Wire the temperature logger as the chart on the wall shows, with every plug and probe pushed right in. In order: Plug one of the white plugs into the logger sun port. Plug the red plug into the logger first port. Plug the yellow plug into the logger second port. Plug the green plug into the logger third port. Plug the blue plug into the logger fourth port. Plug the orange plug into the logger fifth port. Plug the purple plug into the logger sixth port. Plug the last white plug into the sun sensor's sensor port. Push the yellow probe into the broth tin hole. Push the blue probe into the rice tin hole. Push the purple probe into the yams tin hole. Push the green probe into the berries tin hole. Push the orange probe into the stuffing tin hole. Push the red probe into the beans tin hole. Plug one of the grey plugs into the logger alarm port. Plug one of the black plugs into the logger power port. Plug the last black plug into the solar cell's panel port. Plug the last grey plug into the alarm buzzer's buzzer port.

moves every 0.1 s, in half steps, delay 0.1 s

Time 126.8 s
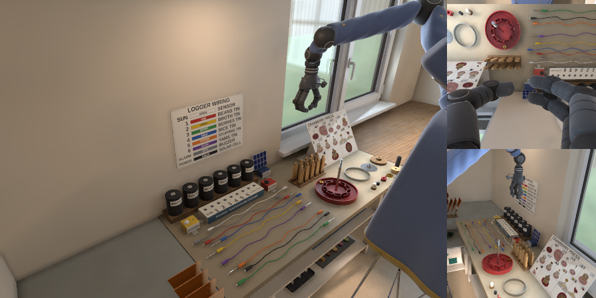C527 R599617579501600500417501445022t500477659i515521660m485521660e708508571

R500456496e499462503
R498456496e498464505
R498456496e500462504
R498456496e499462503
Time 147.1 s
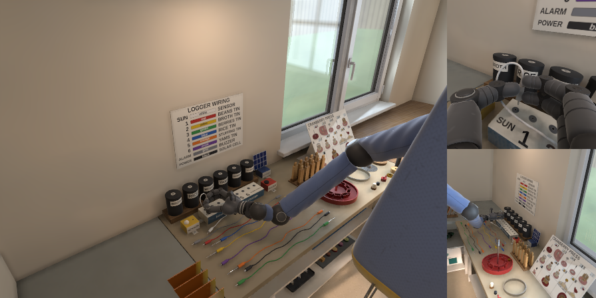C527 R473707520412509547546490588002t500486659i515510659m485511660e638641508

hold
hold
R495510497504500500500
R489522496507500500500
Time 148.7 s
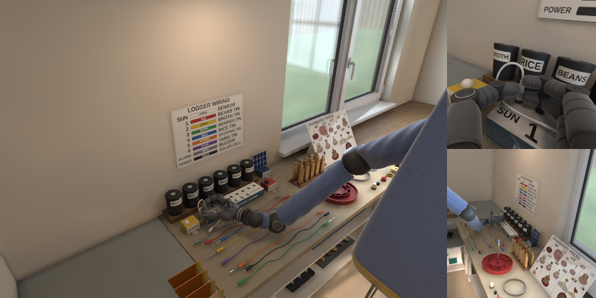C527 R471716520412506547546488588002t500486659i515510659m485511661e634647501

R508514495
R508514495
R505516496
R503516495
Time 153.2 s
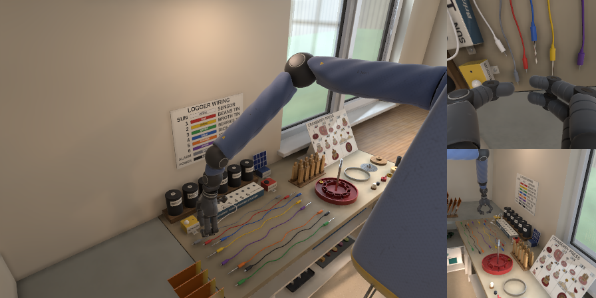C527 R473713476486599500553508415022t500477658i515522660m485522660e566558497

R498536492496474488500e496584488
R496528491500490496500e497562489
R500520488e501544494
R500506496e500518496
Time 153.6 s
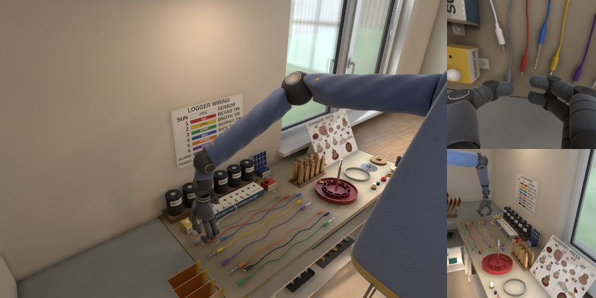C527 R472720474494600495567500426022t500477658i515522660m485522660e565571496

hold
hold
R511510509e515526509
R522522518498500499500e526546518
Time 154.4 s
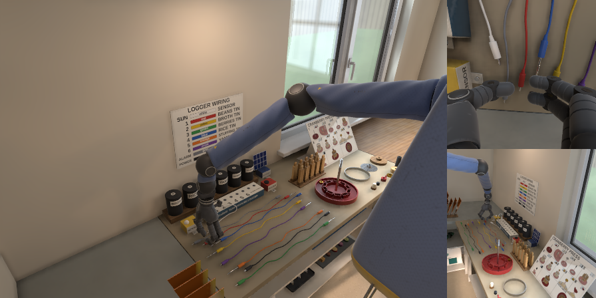C527 R478728479499599489568492427022t500477658i515522660m485522660e570583498

R505526499
R503518499
R501508498
hold
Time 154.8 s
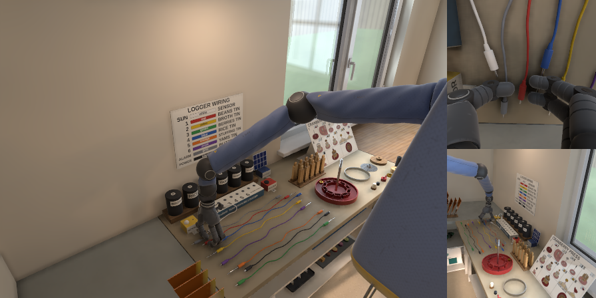C527 R479733480499599488568492427022t500477658i515521660m485522660e571587497

Rt500503501i500496500m500496500
Ri500495500m500495500
Rt500503501
Rt500498501i500495500m500495500
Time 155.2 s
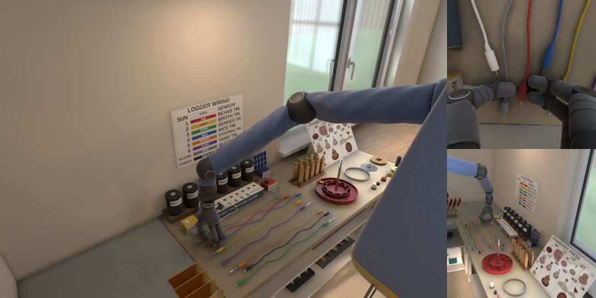C527 R478733480499599489568492427016t500479658i515518660m485518660e571587497

Ri500495500m500495500
Ri500495500m500495500
R502500497i500495500m500495500
Ri500495500m500495500
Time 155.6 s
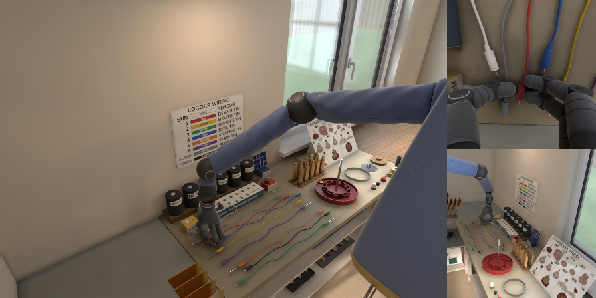C527 R479733480499599489568492427012t500478658i515513660m485513660e571587497

Ri500495500m500495500
Ri500495500m500495500
Ri500495500m500495500
Ri500495500m500495500
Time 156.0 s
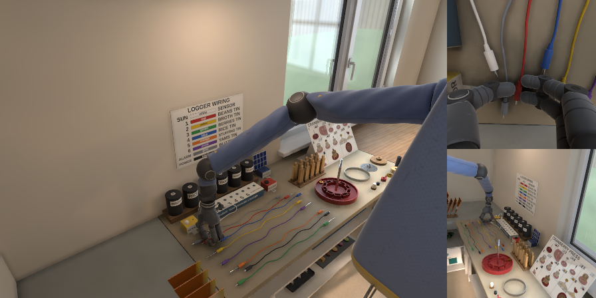C527 R479733480499599489568492427006t500478658i515507660m485507660e571587497

Rt500503500i500499499m500499499
Rt500506499i500498498m500498498
Rt500507499
hold
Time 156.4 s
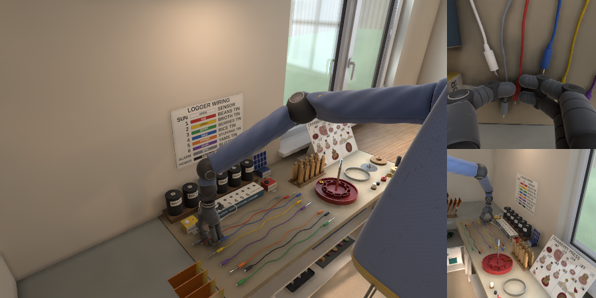C527 R479733480499599489568492427004t500479658i515506660m485506660e571587497

hold
R502502497i500497499
hold
hold
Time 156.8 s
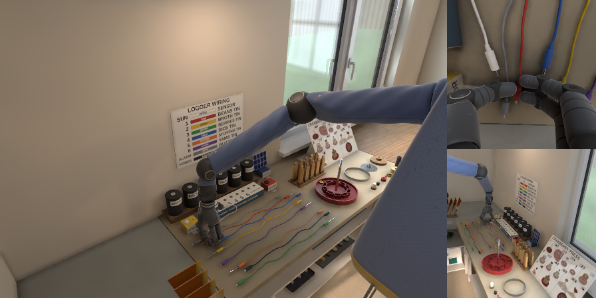C527 R478733480499599489568492427003t500480658i515506660m485507660e571587497

hold
hold
hold
hold
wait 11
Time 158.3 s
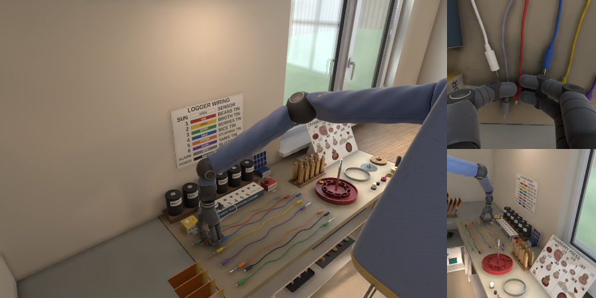C527 R478733480499599489568492427003t500480658i515506660m485507660e571587497

hold
hold
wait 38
R502500497t500509497i500494497m500493497
R501498498500500500500t500515493i500489494m500488494
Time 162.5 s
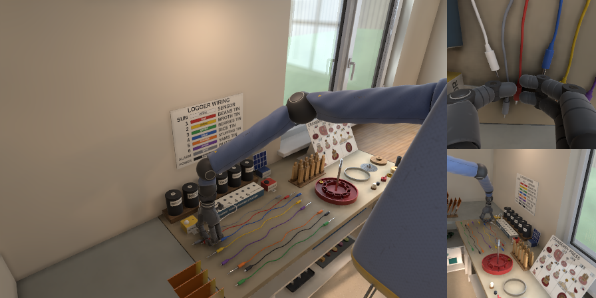C527 R478733480499599489568492427003t500481658i515506660m485507660e571586497

R499498497t500519489i500485490m500484490
R501496498t500520488i500485490m500483489
R503488499m500482489
R505478503
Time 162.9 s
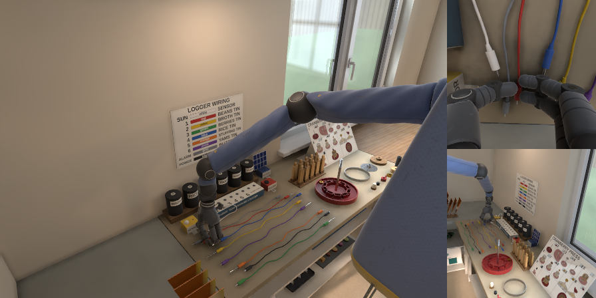C527 R478732480499599489568492427001t500482659i515505660m485507661e571586498

R509468505i500485490
R510462506502504501500t500520488
R509460508505520508500
R509460508508538514500
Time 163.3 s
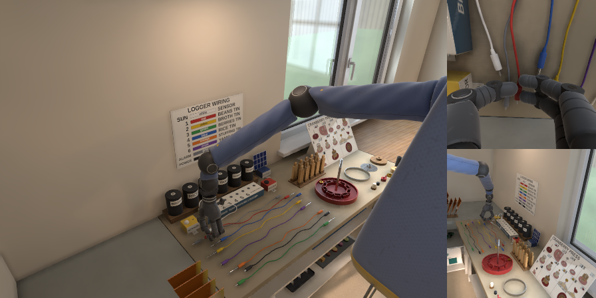C527 R480724482496600491563495422001t500482659i515505660m485508661e576581504

R512460507506556517500
R514462508505572519500e576516553
R513466513500582523500e578524549
R512466514496586526500
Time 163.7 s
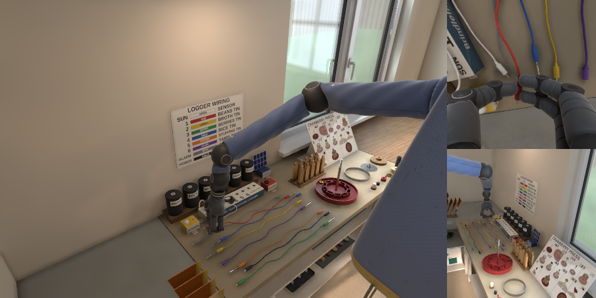C527 R482717484479598501517505402001t500482659i515505660m485508662e592583516

R513468517492588528500
R515472518488586532500
R514474523484584535500e595560529
R515476525480582537500e594562522
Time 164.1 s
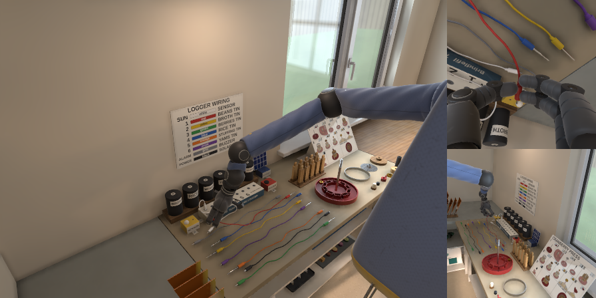C527 R485710489461591513453493412001t500482659i515505660m485508662e612594523

R514480527476580539500e598572515
R513484529473578542500e603580508
R514488532469576547500e608584499
R514490532467574548500e609584493
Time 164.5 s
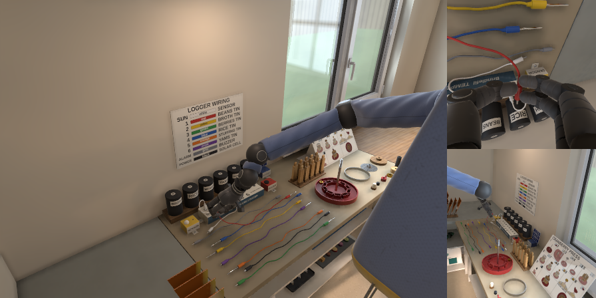C527 R488706496446581523420458457001t500482659i515505660m485508662e633609525

R515492533463570550500e608586483
R513494533461566553500e605584477
R513496533459562557500e599580471
R511494532456558558500e587578464
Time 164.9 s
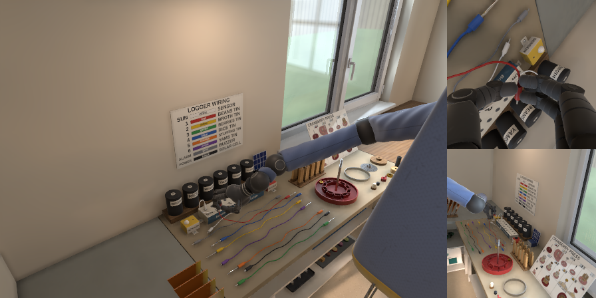C527 R490704504432566532434426514001t500482659i515505660m485508662e654627521

R512496535455554559500e578578456
R509496536453552563500e567578447
R507498535449548565500e555580440
R503500537447542564500e545582434
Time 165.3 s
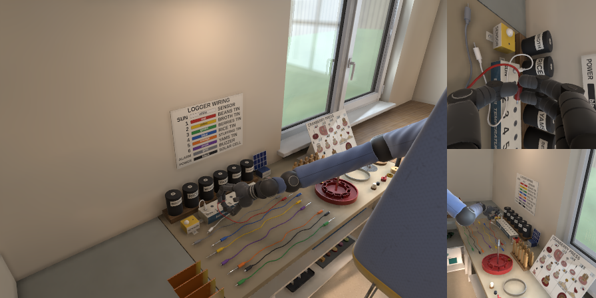C527 R492702512422548539484423562001t500482659i515505660m485508662e668643510

R497504536446538566500e532582428
R491506534445534568500e516580423
R484510530448528567500e501576421
R478514524453522563500e485572421
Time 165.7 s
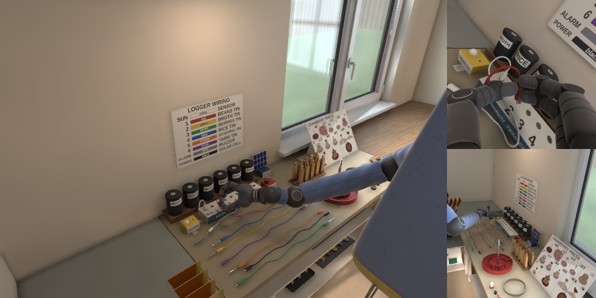C527 R490703521415528544532460586001t500482659i515505660m485508662e672659495

R473516518463516554500e471562429
R470516515473510545500e461548441
R469514512488506528500e460530462
R472514509498502511500
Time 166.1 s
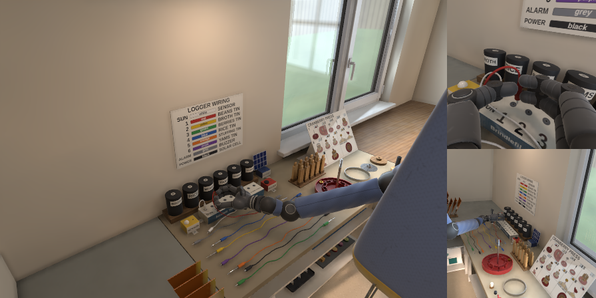C527 R484706525412511547547493588001t500482659i515505660m485508662e666669484

R481506505
hold
hold
hold
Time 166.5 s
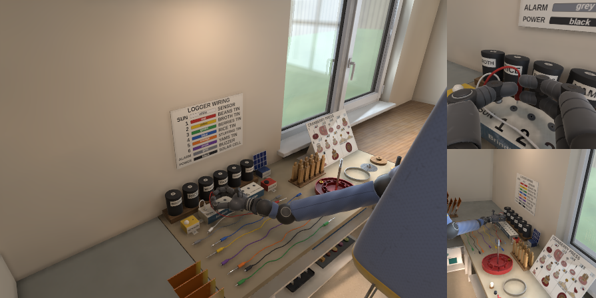C527 R482707526412509547547493588001t500482659i515505660m485508662e663669483

hold
hold
R497498498
hold
hold
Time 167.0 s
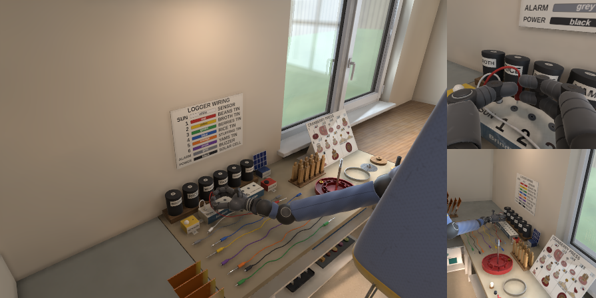C527 R482708526412509547547493588001t500482659i515505660m485508662e663669483

hold
hold
R495506497498500503500
R491514495494500506500
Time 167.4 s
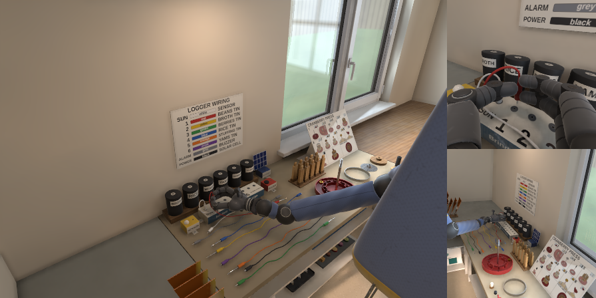C527 R481708526412509547547494588001t500482659i515505660m485508662e662670482

R490518497
R493518500
R496514500
R497510498
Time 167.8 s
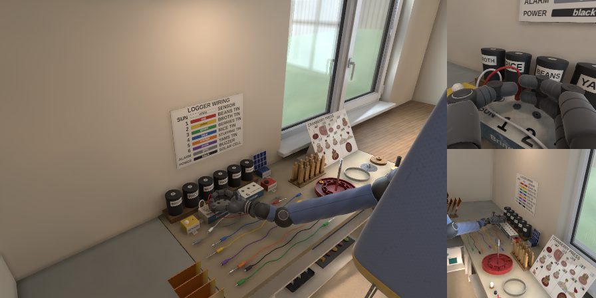C527 R480712526412508547547496588001t500482659i515505660m485508662e660671480

R498508499
R499508497
R500508496
R500510496e495498501
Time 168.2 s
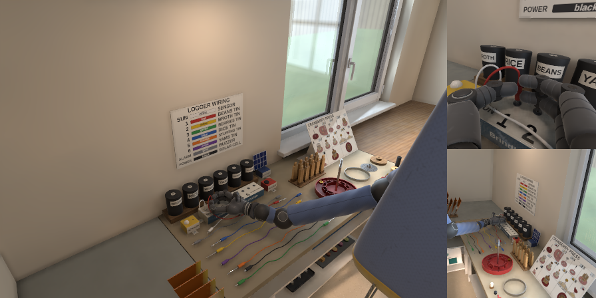C527 R479714526412508547547496588001t500482659i515505661m485508662e659672479

R500514496
R502516497
R503514495
R505514496
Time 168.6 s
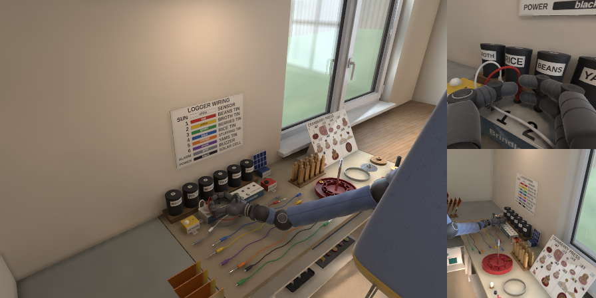C527 R480715526412508547547496588001t500483659i515505661m485508662e658671479

R505516496
R505516496
R501512494
R501510494
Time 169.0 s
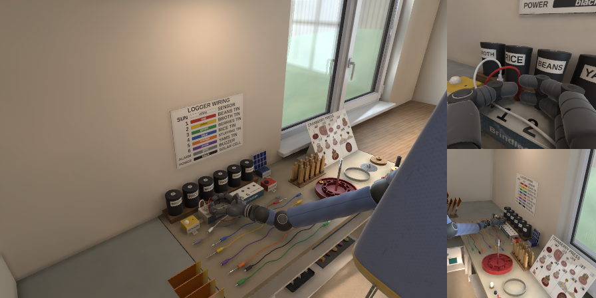C527 R480716526412508547547496588001t500483660i515505661m485508662e658672479

hold
R500512496
hold
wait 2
R500504496500500500500t500518489i500486491m500483490
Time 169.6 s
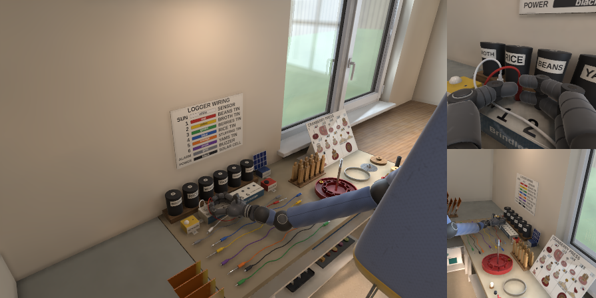C527 R480716526412508547547496588001t500483660i515505661m485508662e658672478

R499500497t500509494i500498495m500495494
R500498496t500498500i500512499m500509498
R503498495t500494501i500513499m500512498
R511496493t500493501i500516500m500514499
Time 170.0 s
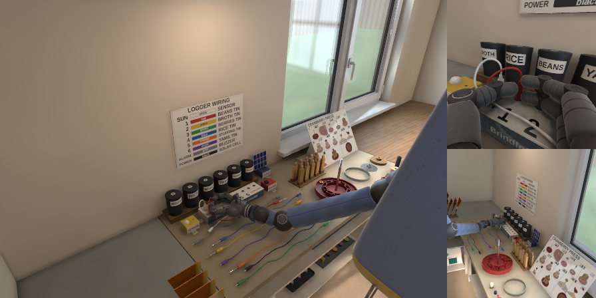C527 R480716526412508547547496588009t500481659i515513659m485514660e658672478

R522492487t500494500i500509501
R534492478t500498499m500504501e533498503
R547490472501500498500t500500499e547496507
R569482471507500485500e576486520
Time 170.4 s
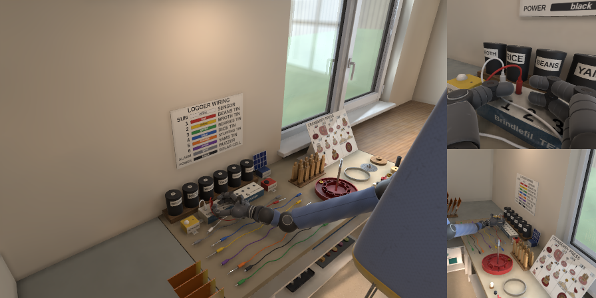C527 R487715522412509547547496588023t500476659i515522660m485523660e666672479

R589476472512498472500m500499500e598470538
R600468485512494461500e607446559
R599462501508492451500e603426573
R597458517507490446500e592410583
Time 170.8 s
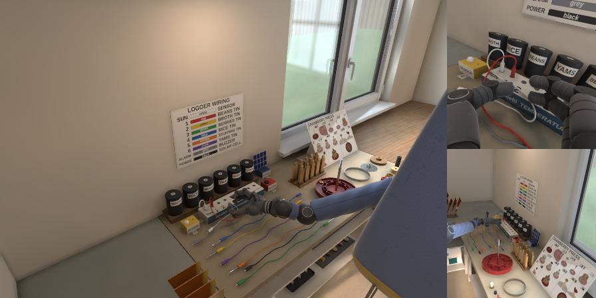C527 R508710519416529546541477588022t500477659i515522660m485522660e688662490

R595458524505488445500e580400583
R591464527504486446500e567400575
R587472527503484448500e551406566
R584480527501482452500e537412559
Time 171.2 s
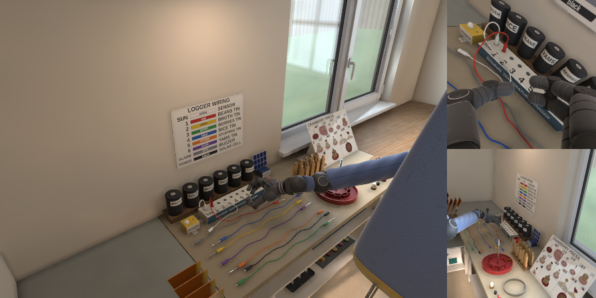C527 R529704525429557541520461590022t500477659i515522660m485522660e703642505

R584488527500482453500e524420554
R586494528498482452500e508426549
R586496528497480451500e494430548
R587496529495478450500e483432548
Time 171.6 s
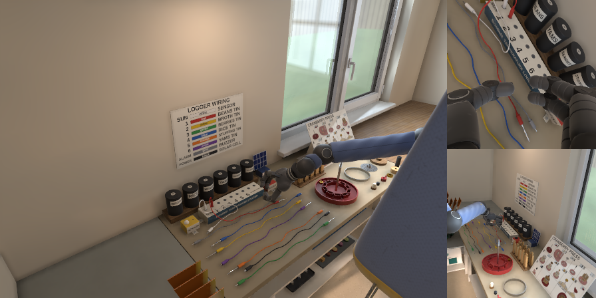C527 R548703531446577533494457590022t500477659i515522660m485522660e708627515

R592500530493476449500e474434547
R599500534493476446500e466436545
R600504535488474446500e461440542
R599510534485472447500e457448537
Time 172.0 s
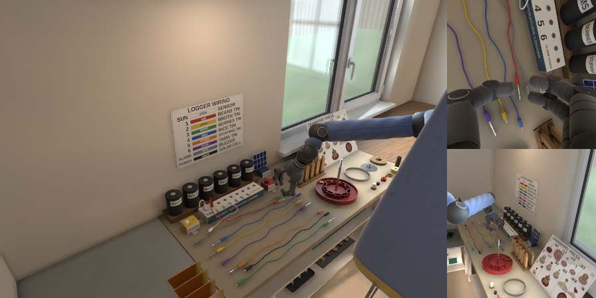C527 R570705537470593521464468588022t500477659i515522660m485522660e704614523

R594526531484470449500e450458533
R583542524484470453500e442450535
R563548519486472461500e436444536
R545546515488474469500e437446532
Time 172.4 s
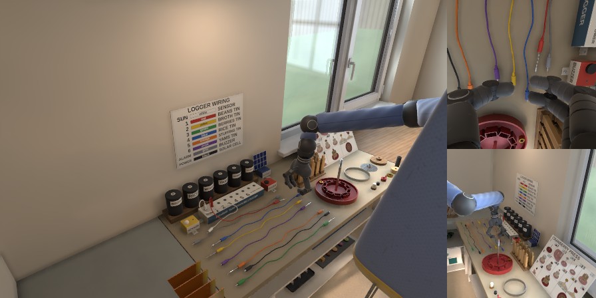C527 R589714543498600508439492579022t500477659i515522660m485522660e695603530

R531538511492484481500e456458523
R521524508e483470513
R513510501e497486505
R505500499
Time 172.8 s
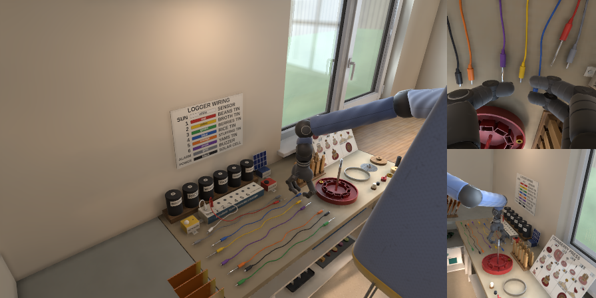C527 R594720545505600505433500574022t500477659i515522660m485522660e690596533

R499498497501500498500
hold
R497498498
R493510491e491494504
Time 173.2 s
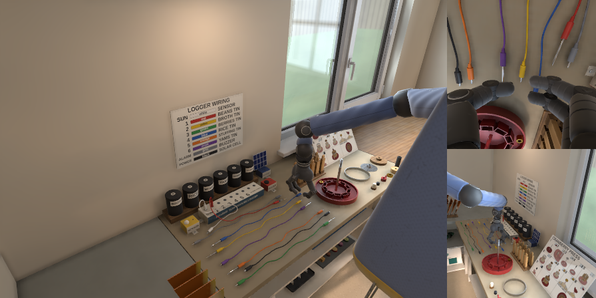C527 R594720545506600505433500574022t500477659i515522660m485522660e689596533

R485524486498500499500e470490508
R479528485492500493500e441496509
R478528487488500486500e420500508
R486530489490500489500e433498506
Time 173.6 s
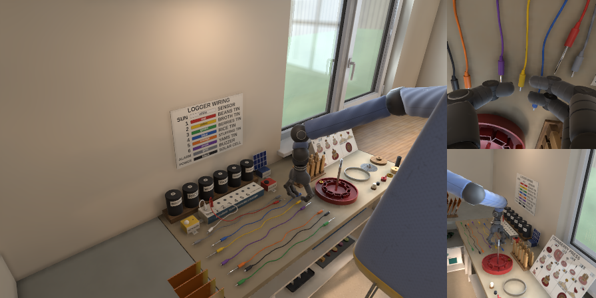C527 R590727542511599500433508574022t500477659i515522660m485522660e678595535

R491530492e464502502
R498522496
R502516497500500500500
R499508497
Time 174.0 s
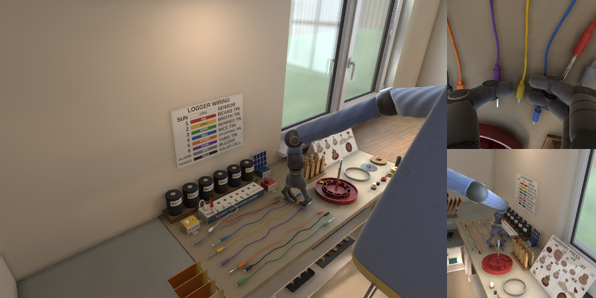C527 R590733542513599498433510574022t500477659i515521659m485522660e673596535

hold
hold
Rt500504500i500497501m500495500
R500500496t500505500i500496501
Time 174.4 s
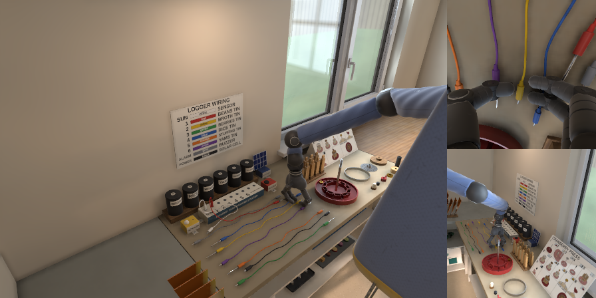C527 R589733542513599498433510574021t500477659i515520659m485521660e673596535

Rm500495500
R500500496t500504500i500496501m500495500
Rt500503500i500496500m500495499
Rt500503500i500495500m500495500
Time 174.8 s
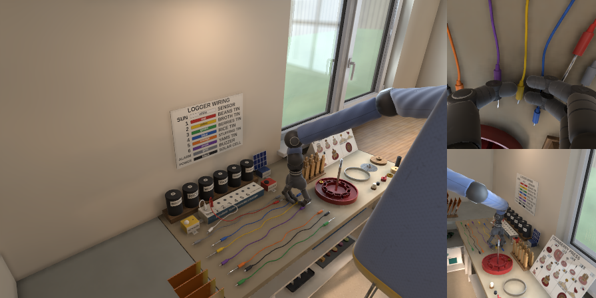C527 R589733542513599498433511574010t500483658i515516660m485515660e673596535

Rt500503500i500495500m500495500
Rt500504500i500496500m500495500
Rt500501500i500495500m500499500
Rt500499500i500495500
